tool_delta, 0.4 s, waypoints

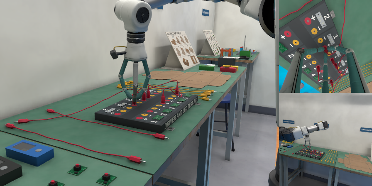R -16 247 902, -2 98 18, -5 -18 98, 13, tips 0 -11 198, 13 7 199, -12 7 198. Base. Camera 1102, 0 25 97, 100 -1 0

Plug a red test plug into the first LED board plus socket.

R500504499520498500487t500505502i495498501m503498501 B500500500
